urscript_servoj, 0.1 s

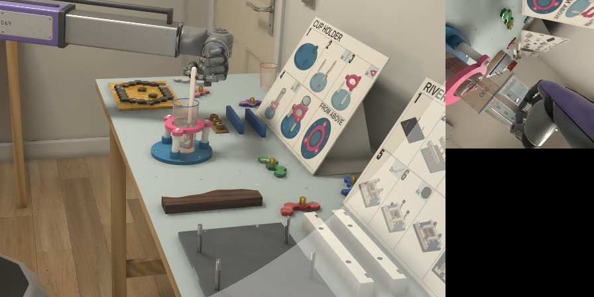R joints 5 87 264 -89 -92 4, 734 -285 188, -69 -72 -2, 72 -69 0, 0, tips 18 37 104, 19 58 104, 7 33 70, -8 29 64, -17 31 56. Torso joints 600. Base. Camera 817 -1889 659, 0 93 -37, 100 2 4
servoj([0.0860, 1.5146, 0.264, -1.5536, -1.6003, 0.0671])
rq_move(255)
set_thumb([0.018, 0.037, 0.104])
set_index([0.019, 0.058, 0.104])
set_middle([0.007, 0.033, 0.070])
set_ring([-0.008, 0.029, 0.064])
set_little([-0.017, 0.031, 0.056])
set_torso([0.600])
set_base([0.000, 0.000, 0.0000])

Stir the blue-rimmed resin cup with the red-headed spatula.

servoj([0.0714, 1.5133, 0.245, -1.5532, -1.6140, 0.0705])
set_thumb([0.019, 0.040, 0.101])
set_index([0.020, 0.052, 0.100])
set_ring([-0.008, 0.029, 0.062])
set_little([-0.017, 0.031, 0.057])
set_base([0.000, 0.000, -0.0001])
